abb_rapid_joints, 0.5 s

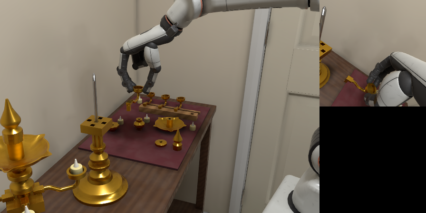R joints -9 -7 106 -8 48 -22, 597 116 971, 5 -1 -100, 96 26 5, 25, tips 21 43 176, 33 89 178, 8 90 178, -14 61 80, -31 60 72. Torso joints 306. Base. Camera -2 868 1345, 52 -75 -42, -82 -58 2
MoveAbsJ [-8.9,-7.4,106.5,-8.0,48.1,-21.8], vmax, fine, tool0;
g_MoveTo 25.1;
Set_thumb [20.8,42.8,176.2];
Set_index [33.4,88.5,177.6];
Set_middle [8.3,89.8,177.9];
Set_ring [-14.1,60.7,79.6];
Set_little [-31.3,59.5,72.5];
Set_torso [305.7];
Set_base [0.0,0.0,0.0];

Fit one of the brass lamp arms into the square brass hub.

MoveAbsJ [-22.4,-3.7,98.5,-21.4,52.8,-4.1], vmax, fine, tool0;
g_MoveTo 10.4;
Set_thumb [23.9,72.6,166.2];
Set_index [31.3,75.4,173.1];
Set_middle [8.2,75.5,172.0];
Set_ring [-14.3,60.8,79.5];
Set_little [-30.4,58.7,72.7];
Set_base [-0.1,0.1,0.0];
